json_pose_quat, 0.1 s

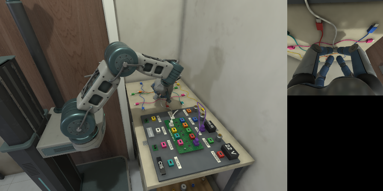R 517 125 63, -5 57 -82, -68 58 45, 21, tips 0 -21 157, 21 0 157, 0 18 155, -18 0 156. Base. Camera 295 -598 562, 14 82 -56, 98 -20 -5
{"arm": {"position": [0.517, 0.125, 0.063], "rotation": [0.084, -0.354, 0.886, 0.287], "gripper": 0.021, "thumb": [0.000, -0.021, 0.157], "index": [0.021, 0.000, 0.157], "middle": [0.000, 0.018, 0.155], "ring": [-0.018, 0.000, 0.156]}, "base": [0.000, 0.000, 0.000]}

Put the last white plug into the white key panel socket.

{"arm": {"position": [0.520, 0.109, 0.068], "rotation": [0.088, -0.256, 0.940, 0.208], "gripper": 0.018, "thumb": [0.000, -0.020, 0.156], "index": [0.018, 0.000, 0.155]}}
